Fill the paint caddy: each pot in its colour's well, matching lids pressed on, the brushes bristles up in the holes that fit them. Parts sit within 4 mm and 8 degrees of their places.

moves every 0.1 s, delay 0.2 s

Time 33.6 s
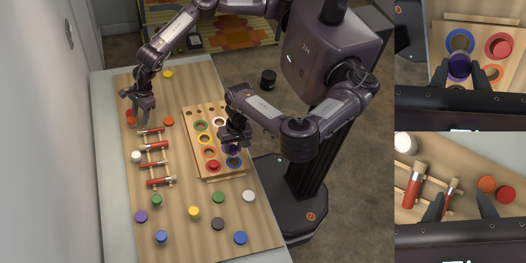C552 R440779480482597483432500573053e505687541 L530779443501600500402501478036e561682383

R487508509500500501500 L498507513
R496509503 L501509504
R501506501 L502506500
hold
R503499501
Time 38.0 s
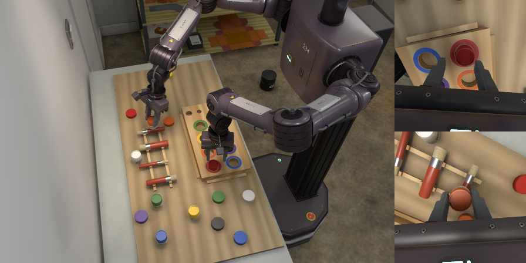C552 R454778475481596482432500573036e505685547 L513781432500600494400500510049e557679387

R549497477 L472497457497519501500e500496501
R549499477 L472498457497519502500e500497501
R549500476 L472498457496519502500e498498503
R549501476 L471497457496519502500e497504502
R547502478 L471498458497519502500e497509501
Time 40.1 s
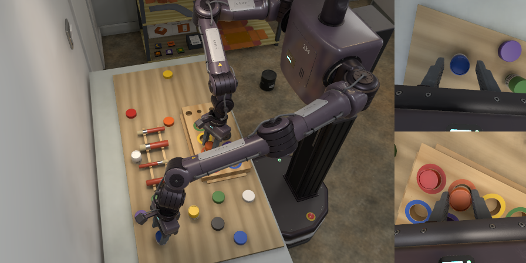C552 R508783448481597482431500573036e506688528 L466784364477597489457500590053e551694394

R499499502 L504498502
L505498503
L504498503
hold
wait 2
R500500502
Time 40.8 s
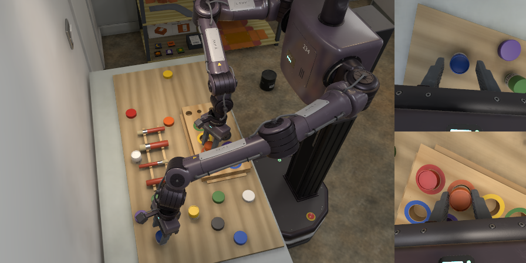C552 R507783449481597482431500573036e506688528 L466784364477597489457500590053e552693393

R500502502 L503500502
R500504502 L503505502
R501507502 L503510502
R501511501 L503512502
R501513501 L503512502
R501510501 L503509502
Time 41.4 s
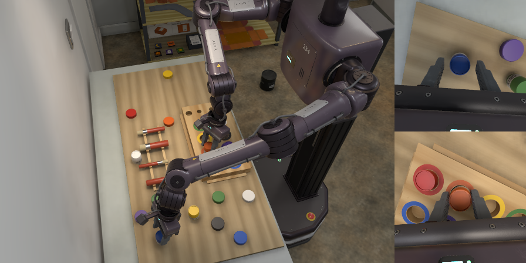C552 R507785449481597482432500573036e506689528 L466787364477597489457500590053e552695394

R501506501 L502505502
R501503502
hold
hold
R501500501500500500512 L503498502500500500460
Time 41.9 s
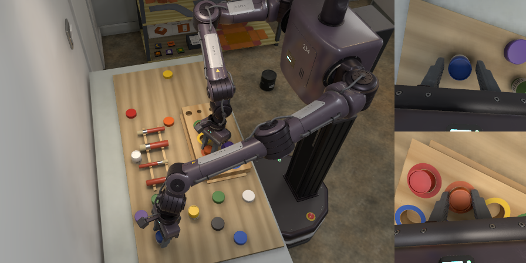C552 R507790449481597482431500573036e506692528 L466792364477597489457500590053e551699396

L503498502500500500460
L504499502500500500460
hold
L503498502500500500460
L503498502500500500463
R500497501 L503497502
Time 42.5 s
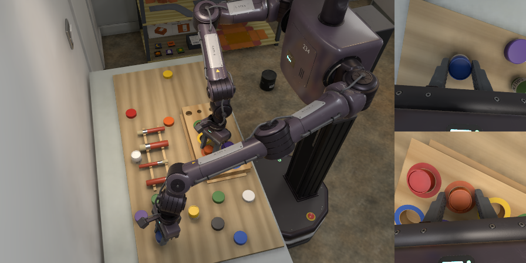C552 R507790449481597482431500573048e506692528 L466791364477597489457500590037e551699396

R500491502 L504490503
R500484502 L505483504
R497483501 L509481508
R492485500500499501500 L515482514500499500500
R481489500499498501500e500491504 L522482523
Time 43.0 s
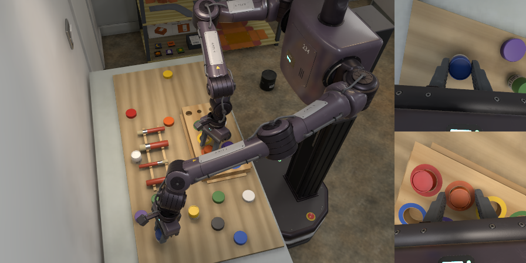C552 R507786449481597482431500573048e506691529 L467787365477597489457500590036e552696394

R471491499498497501500 L528482531
R461492499498495502500 L532484537
R455493498497494503505 L534487541500499499500
R451494498497495503500e500497503 L535491541
R449495498497495503500e500500497 L536492541
